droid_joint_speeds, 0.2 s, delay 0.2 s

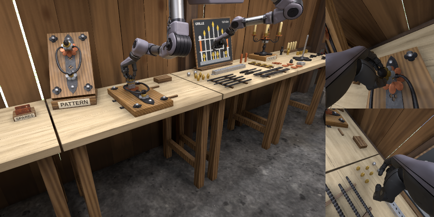R joints -54 40 140 19 -43 7, 229 -301 1033, 0 0 -100, 90 43 0, 14, tips 16 26 108, 23 66 110, 5 43 74, -11 40 66, -27 38 59. L joints -29 12 114 -12 -53 39, 316 363 946, 1 0 -100, -90 -43 -1, 32, tips 15 -23 124, 23 -70 125, 5 -70 126, -11 -40 63, -27 -38 57. Torso joints 663. Base. Camera -871 847 1323, 77 -46 -43, -53 -85 -3

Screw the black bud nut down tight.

[0.00, -0.01, 0.00, 0.00, -0.01, -0.01, 0.86, 0.000, 0.000, 0.000, 0.000, 0.000, 0.000, 0.000, 0.000, 0.000, 0.000, 0.000, 0.000, 0.000, 0.000, 0.000, 0.61, -0.35, -0.50, -0.66, -1.29, 1.60, 0.66, 0.000, 0.000, 0.000, 0.000, 0.000, 0.000, 0.000, 0.000, 0.000, 0.000, 0.000, 0.000, 0.000, 0.000, 0.000, 0.000, 0.000, 0.000, 0.00]
